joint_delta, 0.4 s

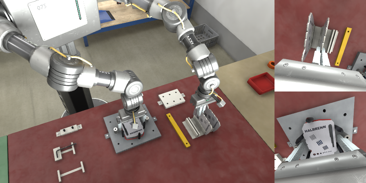R joints 85 -16 -121 57 -62 12 3, 537 50 45, -1 0 -100, -29 -96 0, 110. L joints 87 19 -125 41 -53 22 -73, 713 331 86, 16 -5 -99, -28 -96 0, 4. Torso joints 853. Camera 914 -244 911, -47 40 -79, 63 78 2

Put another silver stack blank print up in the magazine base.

R530514524540480499516500 L562551546611458483527496
